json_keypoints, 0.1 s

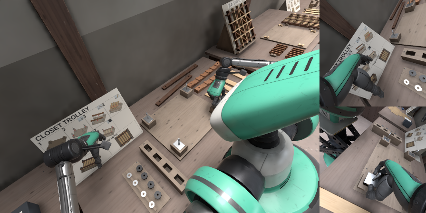R 351 -276 107, -21 -14 -97, 1 99 -15, 20, tips 17 22 107, 17 70 108, 6 45 63, -10 43 56, -22 42 51. L 509 351 219, 0 1 -100, -82 57 0, 96, tips 15 12 123, 21 -106 124, 4 -106 125, -13 -107 122, -28 -104 102. Base. Camera 106 337 758, 54 -41 -73, -69 -72 -10
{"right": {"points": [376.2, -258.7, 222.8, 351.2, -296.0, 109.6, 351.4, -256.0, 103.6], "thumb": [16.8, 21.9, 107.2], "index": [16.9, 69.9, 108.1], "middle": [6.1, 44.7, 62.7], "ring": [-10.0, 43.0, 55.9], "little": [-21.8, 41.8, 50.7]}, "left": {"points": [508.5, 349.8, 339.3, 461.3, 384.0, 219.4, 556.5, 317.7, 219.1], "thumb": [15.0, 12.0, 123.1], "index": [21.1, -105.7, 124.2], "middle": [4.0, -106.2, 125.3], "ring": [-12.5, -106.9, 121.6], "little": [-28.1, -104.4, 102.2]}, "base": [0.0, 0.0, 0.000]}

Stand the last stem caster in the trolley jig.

{"right": {"points": [376.3, -256.9, 217.6, 351.0, -289.2, 104.1, 351.0, -264.3, 99.8], "thumb": [17.3, 28.6, 104.4], "index": [18.1, 60.3, 104.5], "middle": [6.1, 44.3, 63.3], "ring": [-10.1, 43.2, 55.8], "little": [-21.2, 41.4, 51.0]}, "left": {"points": [508.3, 350.1, 339.2, 461.0, 384.2, 219.3, 556.3, 318.0, 219.1]}, "base": [0.1, 0.2, 0.000]}
